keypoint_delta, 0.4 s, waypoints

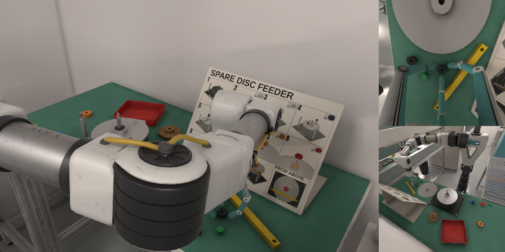R 86 607 599, 0 100 0, 89 0 46, 36, tips 0 -25 200, 21 12 200, -21 12 200. Base. Camera 627, 0 51 86, 100 0 0

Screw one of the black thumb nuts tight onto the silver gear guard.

R500509500513501507488500494t500508500i494496500m507496500 B500500500
